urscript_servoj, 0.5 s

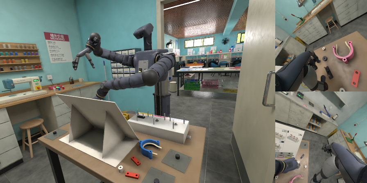R joints 114 30 -88 97 76 -93 75, 571 -100 386, 0 0 -100, 99 -17 0, 96, tips 15 -12 123, 21 106 124, 4 106 125, -13 107 122, -28 104 102. L joints 76 22 -94 88 66 -45 20, 557 -35 66, -1 0 -100, -60 80 1, 29, tips 16 -16 107, 16 -78 107, 6 -44 74, -10 -40 66, -21 -39 59. Torso joints 753. Base. Camera 855 818 415, -61 -76 -25, -77 64 -7
servoj([1.9873, 0.5231, -1.5339, 1.6853, 1.3304, -1.6157, 1.3004]) # right
rq_move(0) # right
set_thumb([0.015, -0.012, 0.123]) # right
set_index([0.021, 0.106, 0.124]) # right
set_middle([0.004, 0.106, 0.125]) # right
set_ring([-0.013, 0.107, 0.122]) # right
set_little([-0.028, 0.104, 0.102]) # right
servoj([1.3268, 0.3920, -1.6353, 1.5445, 1.1443, -0.7937, 0.3487]) # left
rq_move(177) # left
set_thumb([0.016, -0.016, 0.107]) # left
set_index([0.016, -0.078, 0.107]) # left
set_middle([0.006, -0.044, 0.074]) # left
set_ring([-0.010, -0.040, 0.066]) # left
set_little([-0.021, -0.039, 0.059]) # left
set_torso([0.753])
set_base([0.000, 0.000, 0.0000])

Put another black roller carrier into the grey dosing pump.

servoj([1.3026, 0.3825, -1.6391, 1.5354, 1.0731, -0.7877, 0.4200]) # left
set_thumb([0.017, -0.017, 0.106]) # left
set_base([0.000, 0.000, -0.0004])
